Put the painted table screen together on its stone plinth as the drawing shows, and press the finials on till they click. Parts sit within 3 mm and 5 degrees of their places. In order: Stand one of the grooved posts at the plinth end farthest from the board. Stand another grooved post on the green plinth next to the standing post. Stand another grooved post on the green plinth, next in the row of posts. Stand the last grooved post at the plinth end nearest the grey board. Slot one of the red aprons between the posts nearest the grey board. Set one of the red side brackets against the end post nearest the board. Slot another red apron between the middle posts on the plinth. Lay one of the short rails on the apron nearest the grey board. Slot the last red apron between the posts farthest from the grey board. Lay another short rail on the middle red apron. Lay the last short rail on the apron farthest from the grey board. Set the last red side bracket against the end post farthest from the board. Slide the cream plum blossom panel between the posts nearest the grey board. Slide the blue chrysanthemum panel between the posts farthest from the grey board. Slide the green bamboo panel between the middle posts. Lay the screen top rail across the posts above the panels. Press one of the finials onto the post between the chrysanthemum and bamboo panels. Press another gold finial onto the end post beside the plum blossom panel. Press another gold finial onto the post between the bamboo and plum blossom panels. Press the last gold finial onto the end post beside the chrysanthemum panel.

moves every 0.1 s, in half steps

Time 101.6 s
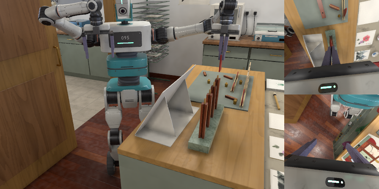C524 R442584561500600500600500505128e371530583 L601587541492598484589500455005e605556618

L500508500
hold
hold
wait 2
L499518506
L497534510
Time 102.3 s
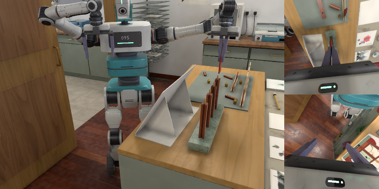C524 R442584561500600500600500505128e371530583 L601590542492599485589500455005e606557619

L499538508
L500532502
L500524500
L500516500
L500514500
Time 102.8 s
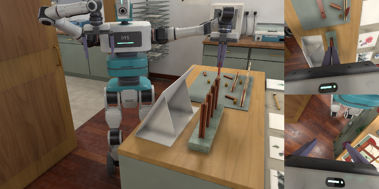C524 R442584561500600500600500505128e371530583 L601597543492598484589500455005e607560622

L500512500
L500508500
hold
hold
hold
L500530500
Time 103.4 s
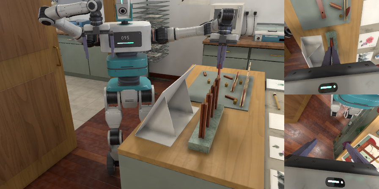C524 R442584561500600500600500505128e371530583 L601599543492598484589500455005e608561623

L500564498500498500500
L500578498
L498576498500500502500
L496574500
L498574500
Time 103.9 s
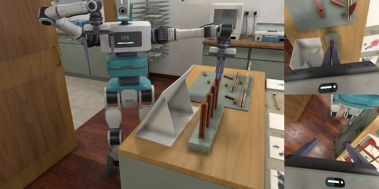C524 R442584561500600500600500505128e371530583 L601618542492599485589501455005e609566626

L500574498e501506508
L500574498
L498568500
L498558500500498500517
L498536500
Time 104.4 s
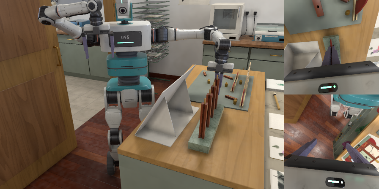C524 R442584561500600500600500505128e371529583 L600636542492599485590500456005e609569627

L500516500
L500504500
hold
L500500500
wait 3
L500464500
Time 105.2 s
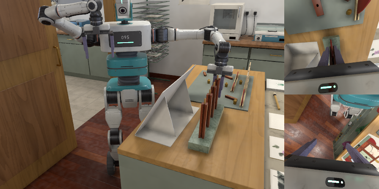C524 R442584561500600500600500505128e371529583 L600640542492598485590501456022e609569627

L504430504500500500506
L516426524502500498500
L533444548504502498500
L548478565504502498500
L555510578504500498500
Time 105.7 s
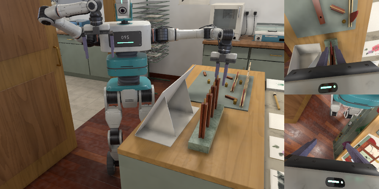C524 R442584561500600500600500505128e371529583 L606625549493599486590500455028e610569635

L558524582506500497500
L558524580506500497500
L558524580506500497500e492526558
L558524582506500497500
L558524580
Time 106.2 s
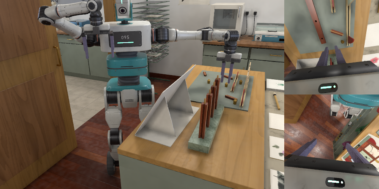C524 R442584561500600500600500505128e371529583 L623631574495599491590500456028e609576652

L558526580506500497500
L560524580506500497500
L558524582506500497500e486518543
L558524582506500497500e486520537
L558524580504500496500
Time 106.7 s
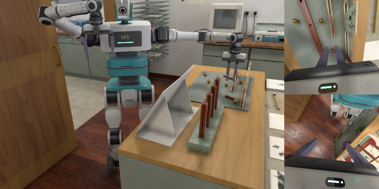C524 R442584561500600500600500505128e371529583 L639638596497600496589500455028e605581664

L558524578504500496500
L555522574506500497500
L542516559
L530512543504500496500
L519508526
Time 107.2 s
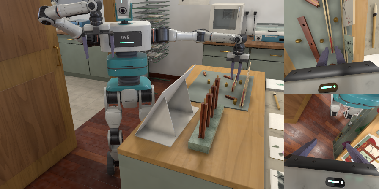C524 R442584561500600500600500505128e371529583 L652644614500600500589500455028e603581671

L511504513
L505502507e498508502
L504500504
hold
L500500500
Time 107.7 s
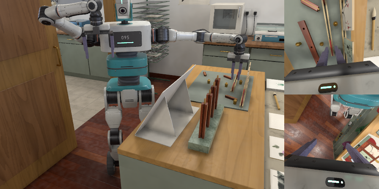C524 R442584561500600500600500505128e371529583 L654644617500600500589500455028e602582671

hold
hold
L496522500
L494544501
L496550504
L498544500498500502472
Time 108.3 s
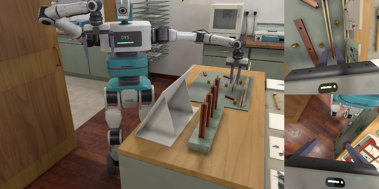C524 R442584561500600500600500505128e371529583 L653653617500600501589500455028e602582672

L500530500
L500514500
hold
hold
hold
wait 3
